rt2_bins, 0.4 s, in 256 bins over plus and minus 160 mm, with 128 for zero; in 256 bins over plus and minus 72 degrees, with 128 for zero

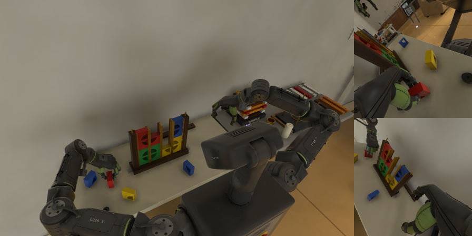R 385 -253 1052, 1 1 -100, 90 43 1, 70, tips 15 4 125, 24 89 126, 6 89 126, -10 40 66, -21 39 60. L 493 261 813, 0 1 -100, 22 98 1, 21, tips 15 -27 125, 24 -62 126, 6 -63 125, -10 -40 66, -22 -39 59. Base. Camera -190 346 1736, 64 -40 -66, -49 -87 5

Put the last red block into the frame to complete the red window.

0 128 128 128 128 128 128 68 128 128 128 128 128 128 128 128 128 128 128 128 128 128 128 128 128 131 128 128 128 246 129 114 122 127 135 126 127 134 125 128 128 124 129 127 124 128 128 128
